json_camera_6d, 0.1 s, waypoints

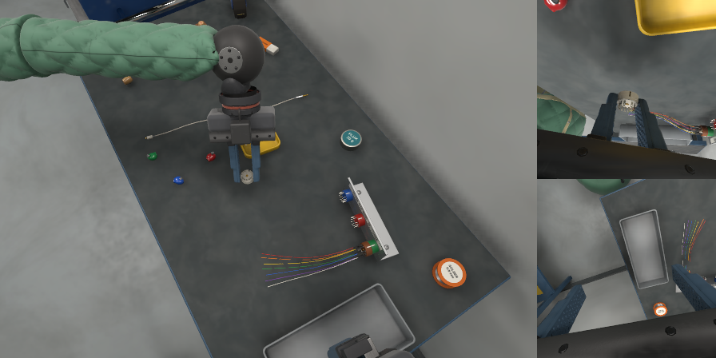R 92 214 296, 1 44 90, -41 -82 40, 110. L -40 -9 628, 4 88 47, 100 -3 -3, 24. Camera 622, -1 -43 -90
{"right": {"position": [0.092, 0.214, 0.296], "rotation": [-0.912, 0.372, -0.173, -0.410, -0.818, 0.402], "gripper": 0.110}, "left": {"position": [-0.040, -0.009, 0.628], "rotation": [0.011, -0.472, 0.881, 0.999, -0.033, -0.030], "gripper": 0.024}}

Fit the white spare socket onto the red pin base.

{"right": {"position": [0.093, 0.214, 0.297], "rotation": [-0.912, 0.373, -0.172, -0.411, -0.819, 0.401], "gripper": 0.110}, "left": {"position": [-0.003, 0.004, 0.600], "rotation": [0.318, -0.716, 0.621, 0.938, 0.141, -0.317], "gripper": 0.000}}
